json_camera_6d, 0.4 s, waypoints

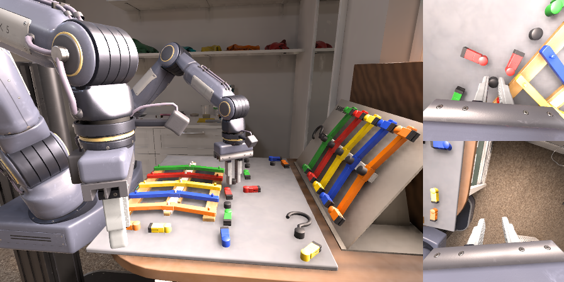R -125 119 343, 2 96 27, 23 26 -94, 34. L 68 118 777, 2 96 27, -92 12 -37, 18. Base. Camera 1190, -2 -96 -27
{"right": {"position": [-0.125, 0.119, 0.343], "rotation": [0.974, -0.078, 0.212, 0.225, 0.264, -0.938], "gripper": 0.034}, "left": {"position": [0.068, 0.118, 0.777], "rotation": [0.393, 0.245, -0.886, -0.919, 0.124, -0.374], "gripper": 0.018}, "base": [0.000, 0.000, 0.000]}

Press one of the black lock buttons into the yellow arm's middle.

{"right": {"position": [-0.125, 0.119, 0.343], "rotation": [0.974, -0.081, 0.214, 0.228, 0.264, -0.937], "gripper": 0.034}, "left": {"position": [0.008, 0.089, 0.771], "rotation": [0.401, 0.246, -0.882, -0.916, 0.126, -0.381], "gripper": 0.000}, "base": [0.000, 0.000, 0.000]}
